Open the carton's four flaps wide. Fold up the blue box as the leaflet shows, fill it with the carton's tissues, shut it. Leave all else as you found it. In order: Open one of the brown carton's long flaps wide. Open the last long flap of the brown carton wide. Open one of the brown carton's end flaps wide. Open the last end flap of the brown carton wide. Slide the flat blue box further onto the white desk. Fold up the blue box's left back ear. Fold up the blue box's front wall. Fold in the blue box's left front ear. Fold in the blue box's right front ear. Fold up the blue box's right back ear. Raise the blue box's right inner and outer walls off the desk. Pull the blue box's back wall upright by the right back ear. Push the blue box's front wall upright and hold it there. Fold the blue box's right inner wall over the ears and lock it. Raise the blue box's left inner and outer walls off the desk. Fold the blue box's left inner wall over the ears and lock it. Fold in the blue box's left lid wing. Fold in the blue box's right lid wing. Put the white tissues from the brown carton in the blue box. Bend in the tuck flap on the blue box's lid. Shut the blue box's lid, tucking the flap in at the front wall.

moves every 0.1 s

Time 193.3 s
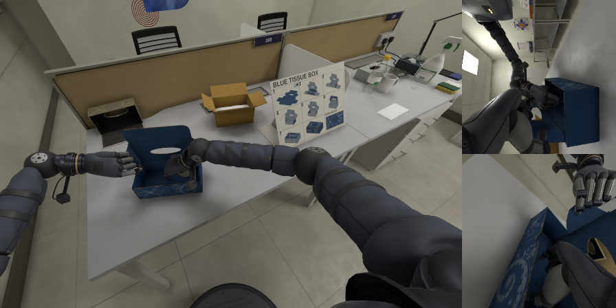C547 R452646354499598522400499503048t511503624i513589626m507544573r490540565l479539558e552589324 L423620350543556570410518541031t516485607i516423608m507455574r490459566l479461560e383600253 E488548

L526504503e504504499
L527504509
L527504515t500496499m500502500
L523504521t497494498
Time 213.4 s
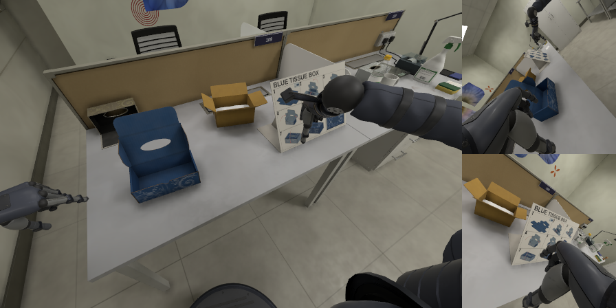C547 R559594367502600509518491598058t515496625i515597626m506543574r490540566l478539560e623550296 L400606301513594531422530444059t515504624i515403625m506456574r490460566l479461559e367535204 E488548

hold
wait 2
Rt500499499i501502499m500500505r500500501
Rt500496499i503505499m499505523r500497513l501498506 L500500500
Rt500493498i505507499m498528543r498514542l501502528
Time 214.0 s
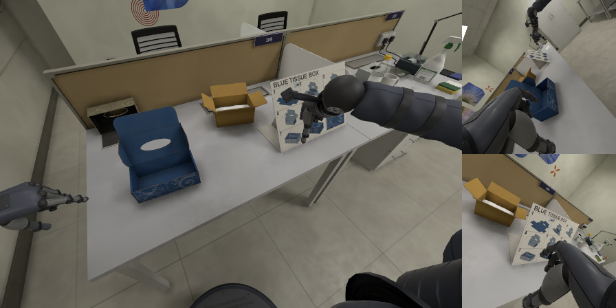C547 R559594367502600509518491598061t515495624i516599625m505543583r490538570l479538562e623550296 L399606301514594531422530444059t515504624i515403625m506456574r490460566l479461559e367535204 E488548

Rt500493499i505506500m499551543r496543553l497527546
Ri502503500m500556524r498568536l492559535
Ri501501500m499529506r500546512l493557513
Rm500515499r501520499l498532497
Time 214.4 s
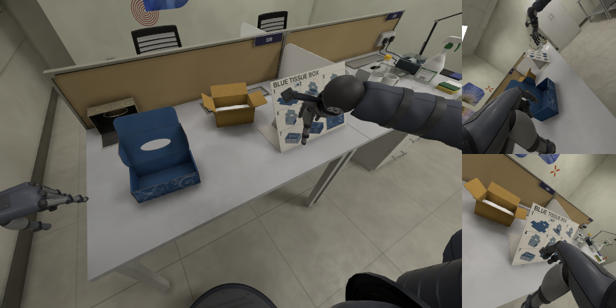C547 R559594367502600509518491598096t515488623i520605624m504600626r487598623l472590608e623550296 L399606301514594531422530444059t515504624i515403625m506456574r490460566l479461559e367535204 E488548

Rr500509498l500512495 L500500500
Rr500507499l500507496 Li500499500
Lt520494501i501491498m499500508r500500502
Rl500502499 Lt546464495i505475490m498487535r499499521l500500508
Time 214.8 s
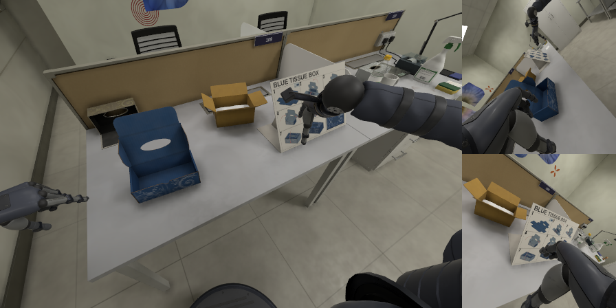C547 R559594367502600509518491598096t515488623i521606624m504606625r488607622l472604602e623550296 L399606301514594531422530444059t521503625i515400625m506457576r490460566l479461559e367535204 E488548

Lt555436477i508467482m497441550r495469550l496491532
Lt533419459i509470480m499399521r493416541l486454543
Lt495427455i507479482m500413493r493401505l480425521
Lt479454471m501455480r497436484l484433495
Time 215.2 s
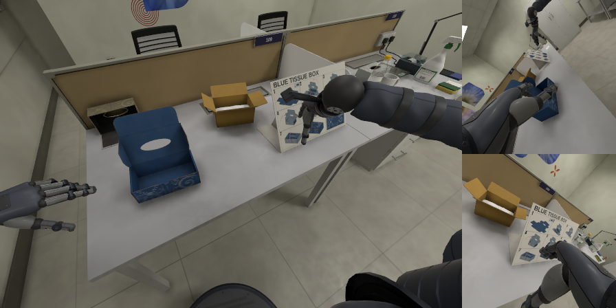C547 R559594367502600509518491598096t515488623i521606624m504606625r488607622l472604602e623550296 L399606301514594531422530444039t575416586i525362602m504363616r483382616l464417605e367535204 E488548

Rl500501500 Lt483481488r500481489l493468486
Lt492498501i501503504m500509507r501500500l500492494
Lt495508511i502511510m500554519r502532516l502509506
Lt490515516i502522518m501597494r505582505l510548512
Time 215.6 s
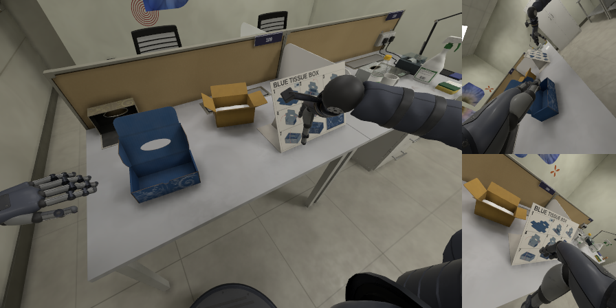C547 R559594367502600509518491598096t515488623i521606624m504606625r488607622l472603603e623550296 L399606301514594531422530444018t556400579i528362603m504373621r483371611l460386594e367535204 E488548

Lt481520515i501526517m501588451r507593462l517576485
Lt480516509m500546440r505559439l515561456
Lt487510505i500511506l511525455
Lt495503501l503502477
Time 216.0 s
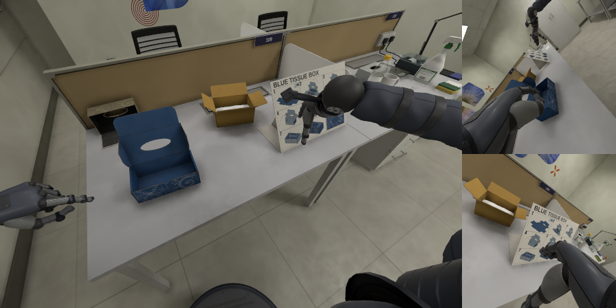C547 R559594367502600509518491598096t515488623i521606624m504606625r488607622l472603603e623550296 L399606301514594531422530444000t534420595i529388620m505460567r490463563l478463562e367535204 E488548

Lt499502500m500500497r500499496l501499493
Lt500501499i500501500 B501500501
Lm500500499 B506500510
Ll500500499 B516500525
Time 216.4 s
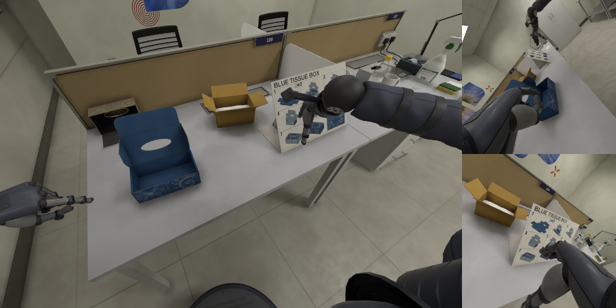C547 R559593367501600509518491598096t515488623i521606624m504606625r488607622l472603603e623551296 L399606301513594532422530444000t533422594i529390622m505460564r490462559l478462555e367535204 E488548

R498501502 L499501501 B527501542
B536502555
R496502503 L497502502 B542502564
B545503567
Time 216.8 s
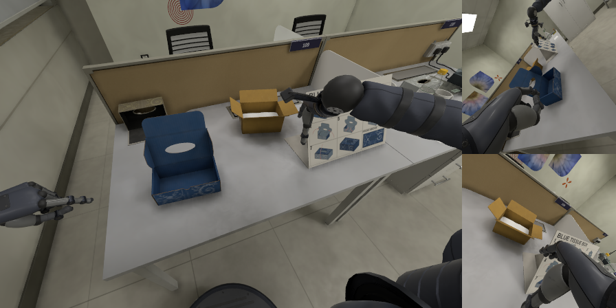C547 R558594367501600509518491598096t515488623i521606624m504606625r488607622l472603603e623550296 L399606301513594531422530444000t533422594i529390621m505460564r490462559l478463554e367535203 E488548

B544503568
B541503564
B536502554
R501499499 B528501541
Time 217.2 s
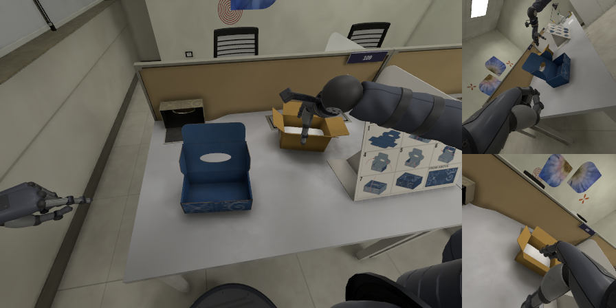C547 R558594366502600508518491598096t515488623i521606624m504606625r488607622l472603603e623550296 L399606301514594531422530444000t533422594i529390621m505460564r490462559l478463554e367535203 E488548

B518501526
L502498498
R503498496 L503498498
hold
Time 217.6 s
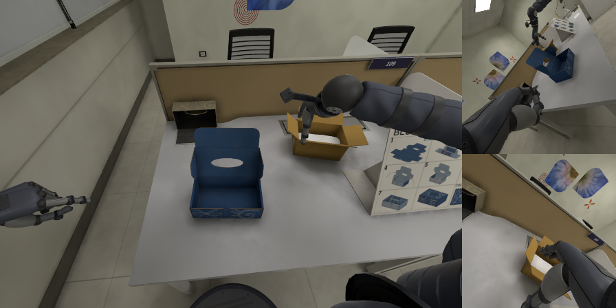C547 R559594366502600508518491598096t515488623i521606624m504606625r488607622l472603603e623550296 L400606301514594531422530444000t533422594i529390621m505460564r490462559l478463554e367535203 E488548

hold
R499501502
hold
hold
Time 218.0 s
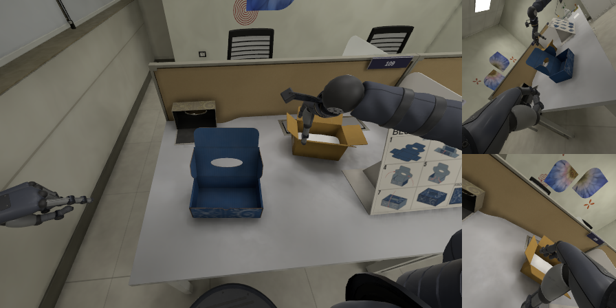C547 R559594366502600509518491598096t515488623i521606624m504606625r488607622l472603603e624550296 L400606301514594531422530444000t533422594i529390621m505460564r490462559l478463554e367535203 E488548

hold
L500500500
hold
R502501503t500504501i500495501m500495500r500495500l500496502 L500500500
